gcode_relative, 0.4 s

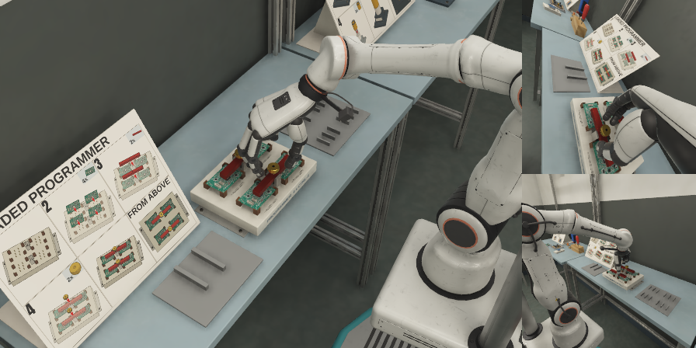R 496 41 97, 1 1 -100, 77 63 2, 47, tips 21 32 176, 34 101 178, 9 100 178, -14 57 91, -31 56 81. Base. Camera 20 961 1121, 34 -61 -71, -88 -48 0

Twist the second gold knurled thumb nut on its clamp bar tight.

G91 G1 X2.1 Y1.8 Z-0.2 A0.0 B0.0 C0.0 S47.4
M100 (ring) 0.1 -1.1 2.9
M100 (little) -0.7 -0.1 3.1
